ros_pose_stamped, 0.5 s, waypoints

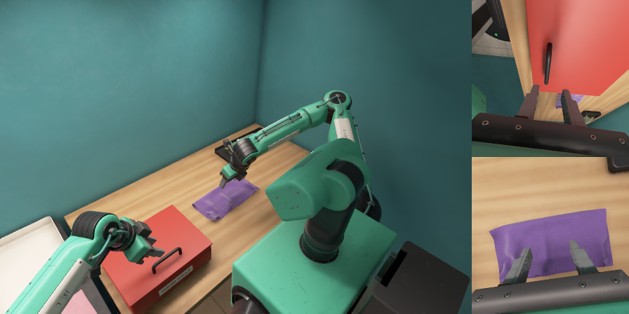R 531 -190 93, 38 0 -92, 3 -100 1, 61. L 394 208 185, 2 -54 -84, 100 -5 5, 36. Base. Camera -63 374 841, 56 -56 -61, -69 -72 3
right_pose: {position: {x: 0.5308, y: -0.1897, z: 0.0928}, orientation: {x: 0.980, y: 0.015, z: 0.196, w: 0.004}}
right_gripper: {position: 0.0607}
left_pose: {position: {x: 0.3944, y: 0.2075, z: 0.1853}, orientation: {x: 0.701, y: 0.657, z: -0.184, w: 0.209}}
left_gripper: {position: 0.0356}
base: {forward: 0.0000, left: 0.0000, turn_left: 0.000}

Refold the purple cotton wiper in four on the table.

right_pose: {position: {x: 0.5366, y: -0.1853, z: 0.0177}, orientation: {x: 0.978, y: 0.011, z: 0.210, w: 0.001}}
left_pose: {position: {x: 0.3944, y: 0.2074, z: 0.1853}, orientation: {x: 0.701, y: 0.657, z: -0.184, w: 0.209}}
